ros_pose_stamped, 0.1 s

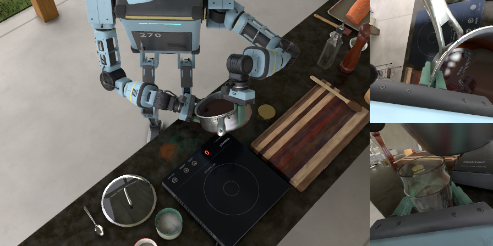R 416 214 51, 13 97 -22, 99 -14 0, 77. L 574 314 248, 62 6 -78, -62 -58 -53, 7. Camera 1308 141 1421, -52 -2 -85, -3 100 0
right_pose: {position: {x: 0.4159, y: 0.2140, z: 0.0505}, orientation: {x: -0.590, y: -0.512, z: -0.471, w: 0.411}}
right_gripper: {position: 0.0774}
left_pose: {position: {x: 0.5735, y: 0.3144, z: 0.2479}, orientation: {x: -0.843, y: 0.424, z: -0.281, w: 0.176}}
left_gripper: {position: 0.0067}

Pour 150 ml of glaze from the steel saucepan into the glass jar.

right_pose: {position: {x: 0.4152, y: 0.2137, z: 0.0505}, orientation: {x: -0.590, y: -0.512, z: -0.470, w: 0.411}}
right_gripper: {position: 0.0675}
left_pose: {position: {x: 0.5710, y: 0.3135, z: 0.2523}, orientation: {x: -0.847, y: 0.422, z: -0.279, w: 0.162}}
left_gripper: {position: 0.0002}
